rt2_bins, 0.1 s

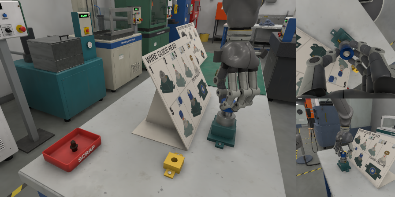R 257 -340 976, 2 9 -100, 17 98 9, 37, tips 0 -28 176, 30 19 176, 0 32 179, -30 20 176. Base. Camera 671 30 1236, -33 -83 -46, -93 37 0

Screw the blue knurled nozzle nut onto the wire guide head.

0 128 128 126 128 128 128 217 128 128 128 128 128 128 128 128 128 128 128 128 128 128 128
